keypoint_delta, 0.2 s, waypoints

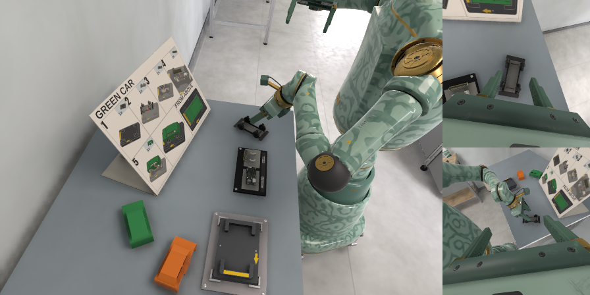R 299 412 904, -32 57 -76, -92 -1 39, 110. L 172 666 746, -44 84 31, 58 0 81, 58. Base. Camera 746, 5 75 66, 100 -6 0

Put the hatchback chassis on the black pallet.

L499511498501501498501501498
